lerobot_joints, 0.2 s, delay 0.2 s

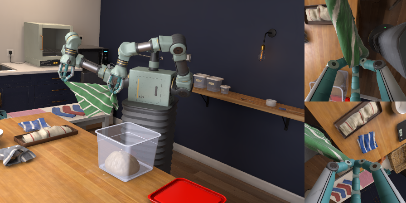R joints 163 74 -126 114 -134 150 -118, 335 -460 1198, 14 -15 -98, 1 -99 15, 0, tips 0 -9 146, 4 1 143, -6 6 145. L joints 141 0 -107 97 -63 72 -112, 365 -128 1179, 8 -21 -97, -99 -10 -6, 3, tips 0 11 145, 8 -4 144, -8 -3 144. Torso joints 365. Base. Camera 1930 513 1579, -93 -25 -25, -28 96 9
{"right_j1.pos": 162.6, "right_j2.pos": 74.4, "right_j3.pos": -125.6, "right_j4.pos": 113.7, "right_j5.pos": -133.9, "right_j6.pos": 149.8, "right_j7.pos": -117.6, "right_grip.pos": 0, "right_thumb_x.pos": 0.0, "right_thumb_y.pos": -8.9, "right_thumb_z.pos": 145.6, "right_index_x.pos": 3.5, "right_index_y.pos": 1.1, "right_index_z.pos": 142.9, "right_middle_x.pos": -6.0, "right_middle_y.pos": 6.0, "right_middle_z.pos": 144.9, "left_j1.pos": 140.6, "left_j2.pos": 0.5, "left_j3.pos": -107.2, "left_j4.pos": 97.3, "left_j5.pos": -62.8, "left_j6.pos": 72.0, "left_j7.pos": -112.1, "left_grip.pos": 2, "left_thumb_x.pos": 0.0, "left_thumb_y.pos": 10.6, "left_thumb_z.pos": 145.0, "left_index_x.pos": 7.8, "left_index_y.pos": -3.7, "left_index_z.pos": 144.2, "left_middle_x.pos": -7.9, "left_middle_y.pos": -3.5, "left_middle_z.pos": 144.4, "t1.pos": 365.3, "forward.pos": 0.0, "left.pos": 0.0, "turn_left.pos": 0.0}

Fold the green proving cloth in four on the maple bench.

{"right_j1.pos": 162.6, "right_j2.pos": 74.4, "right_j3.pos": -125.6, "right_j4.pos": 113.7, "right_j5.pos": -133.9, "right_j6.pos": 149.8, "right_j7.pos": -117.6, "right_grip.pos": 0, "right_thumb_x.pos": 0.0, "right_thumb_y.pos": 0.2, "right_thumb_z.pos": 140.6, "right_index_x.pos": -3.7, "right_index_y.pos": -1.6, "right_index_z.pos": 138.9, "right_middle_x.pos": 3.3, "right_middle_y.pos": -2.0, "right_middle_z.pos": 138.5, "left_j1.pos": 140.6, "left_j2.pos": 0.5, "left_j3.pos": -107.2, "left_j4.pos": 97.3, "left_j5.pos": -62.8, "left_j6.pos": 71.9, "left_j7.pos": -112.0, "left_grip.pos": 0, "left_thumb_x.pos": 0.0, "left_thumb_y.pos": 2.7, "left_thumb_z.pos": 140.9, "left_index_x.pos": -1.4, "left_index_y.pos": 1.1, "left_index_z.pos": 138.7, "left_middle_x.pos": 1.0, "left_middle_y.pos": 0.2, "left_middle_z.pos": 138.6, "t1.pos": 365.3, "forward.pos": -0.1, "left.pos": 0.1, "turn_left.pos": 0.0}
